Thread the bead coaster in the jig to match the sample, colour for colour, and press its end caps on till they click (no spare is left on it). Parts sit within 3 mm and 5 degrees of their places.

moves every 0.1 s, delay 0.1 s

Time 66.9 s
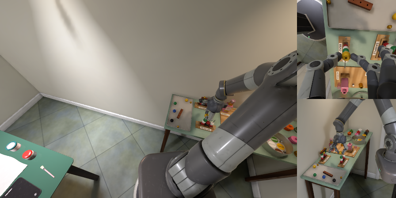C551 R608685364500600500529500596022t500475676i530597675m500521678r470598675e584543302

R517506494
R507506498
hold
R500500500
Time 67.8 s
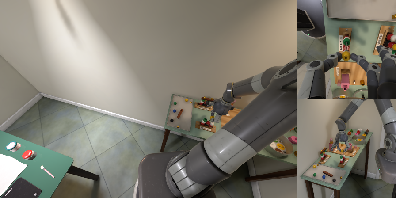C551 R615687361500600500529500596022t500475676i530595676m500521678r470595676e588545300

R500506500
R500506500
R500507500
R500508500
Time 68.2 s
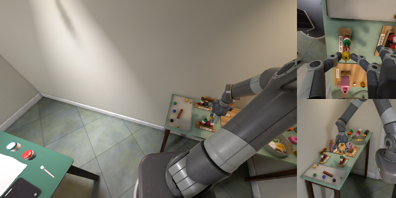C551 R615690361500600500529500596022t500475676i530595676m500521678r470595676e589546301

R500509500
R500511500
R500513500
R500513500
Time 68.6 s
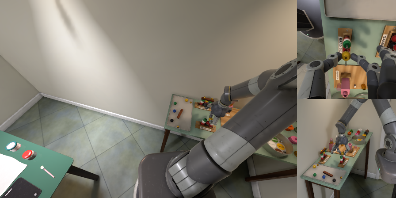C551 R615694361500600500529500596022t500475676i530595676m500521678r470595676e591549303

R500512500t500507498m500489497
R500508500t500502499m500496499
R500505500t500499500m500501500
Rt500498500m500502500
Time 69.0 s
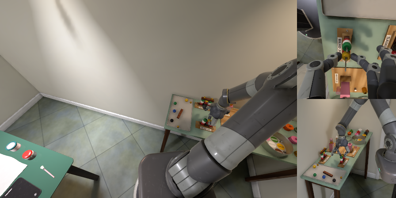C551 R615699361500600500529500596023t500475676i530595676m500522678r470595676e593551305

Rt500497500m500503500
Rt500496500m500503500
hold
Rt500499500i500514493m500503499r500514492
